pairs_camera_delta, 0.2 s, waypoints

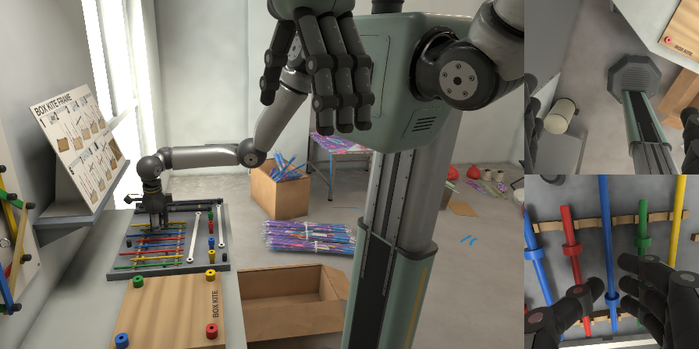R -358 181 1162, -3 86 51, -16 -50 85, 13, tips 0 -16 145, 23 14 147, 0 14 147, -23 14 147. L 43 -80 374, -2 93 38, -47 -34 81, 126, tips 0 76 145, 23 -74 147, 0 -74 147, -23 -74 147. Base. Camera 670, 2 -93 -38

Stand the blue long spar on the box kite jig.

R: position x=+0 y=+11 z=+6 rotation rx=+0.1 ry=+0.2 rz=+0.3 grip=+1 thumb thumb_x=+0 thumb_y=+0 thumb_z=+0 index index_x=+0 index_y=+0 index_z=+0 middle middle_x=+0 middle_y=+0 middle_z=+0 ring ring_x=+0 ring_y=+0 ring_z=+0 | L: position x=+0 y=+0 z=+0 rotation rx=+0.0 ry=+0.0 rz=+0.1 | base forward=+0 left=+0 turn_left=+0.0
